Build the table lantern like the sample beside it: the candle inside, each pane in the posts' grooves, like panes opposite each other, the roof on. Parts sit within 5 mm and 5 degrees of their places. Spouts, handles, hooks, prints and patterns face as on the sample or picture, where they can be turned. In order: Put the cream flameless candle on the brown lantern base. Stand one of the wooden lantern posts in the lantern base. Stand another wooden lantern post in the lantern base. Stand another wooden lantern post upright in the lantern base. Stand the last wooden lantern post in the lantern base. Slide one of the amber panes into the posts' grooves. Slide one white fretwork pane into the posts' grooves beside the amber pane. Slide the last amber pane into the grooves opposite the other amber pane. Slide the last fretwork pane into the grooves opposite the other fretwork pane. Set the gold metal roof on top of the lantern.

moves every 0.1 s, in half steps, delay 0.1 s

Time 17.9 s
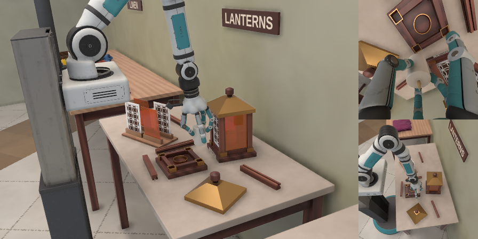C521 R509635582513599505590486541046t500470646i591470645m518525646r482525646l411471645e480473568

R414536543
R428538536
R452540522
R476538511
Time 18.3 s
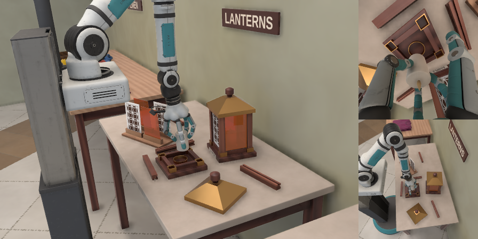C521 R492644590513599505592486538046t500470646i591470645m518525646r482525646l411471645e479479582

R491532501
R496522498
hold
Ri499500500m493490496
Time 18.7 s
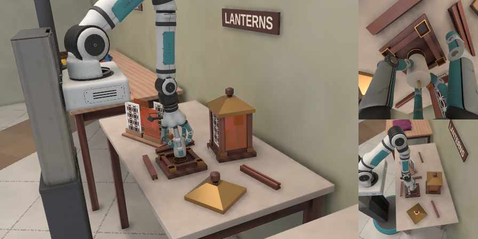C521 R490650591513599505592486538046t500470646i591470645m518525646r482525646l411471645e482486588

hold
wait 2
R501498497
hold
R501500497
